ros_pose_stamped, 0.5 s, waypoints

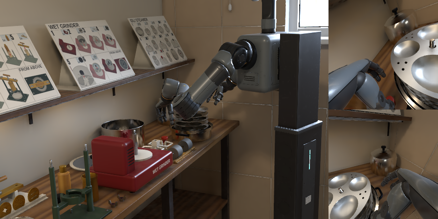R 448 -75 977, 17 52 -84, 90 -43 -8, 41, tips 18 3 123, 27 87 125, 6 35 76, -13 40 67. L 529 189 912, -6 -8 -100, -98 19 4, 62, tips 17 -6 124, 27 -85 125, 6 -84 125, -13 -41 66. Base. Camera -1095 1672 1473, 72 -65 -22, -68 -74 -4
right_pose: {position: {x: 0.4484, y: -0.0750, z: 0.9767}, orientation: {x: -0.815, y: -0.504, z: -0.220, w: 0.182}}
right_gripper: {position: 0.0411}
right_thumb: {thumb_x: 0.0177, thumb_y: 0.0031, thumb_z: 0.1234}
right_index: {index_x: 0.0272, index_y: 0.0867, index_z: 0.1250}
right_middle: {middle_x: 0.0056, middle_y: 0.0347, middle_z: 0.0764}
right_ring: {ring_x: -0.0131, ring_y: 0.0404, ring_z: 0.0667}
left_pose: {position: {x: 0.5288, y: 0.1892, z: 0.9117}, orientation: {x: 0.634, y: -0.771, z: 0.013, w: 0.047}}
left_gripper: {position: 0.0615}
left_thumb: {thumb_x: 0.0169, thumb_y: -0.0065, thumb_z: 0.1239}
left_index: {index_x: 0.0270, index_y: -0.0847, index_z: 0.1250}
left_middle: {middle_x: 0.0056, middle_y: -0.0843, middle_z: 0.1247}
left_ring: {ring_x: -0.0131, ring_y: -0.0406, ring_z: 0.0662}
base: {forward: 0.0000, left: 0.0000, turn_left: 0.000}

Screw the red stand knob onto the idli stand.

right_pose: {position: {x: 0.4499, y: -0.0756, z: 0.9787}, orientation: {x: -0.806, y: -0.511, z: -0.231, w: 0.189}}
right_thumb: {thumb_x: 0.0179, thumb_y: 0.0034, thumb_z: 0.1235}
right_index: {index_x: 0.0265, index_y: 0.0870, index_z: 0.1250}
right_ring: {ring_x: -0.0132, ring_y: 0.0404, ring_z: 0.0668}
left_pose: {position: {x: 0.5241, y: 0.2171, z: 0.8620}, orientation: {x: 0.645, y: -0.764, z: -0.001, w: -0.001}}
left_gripper: {position: 0.0510}
left_thumb: {thumb_x: 0.0170, thumb_y: -0.0125, thumb_z: 0.1239}
left_index: {index_x: 0.0271, index_y: -0.0816, index_z: 0.1249}
left_middle: {middle_x: 0.0056, middle_y: -0.0805, middle_z: 0.1247}
left_ring: {ring_x: -0.0132, ring_y: -0.0405, ring_z: 0.0663}
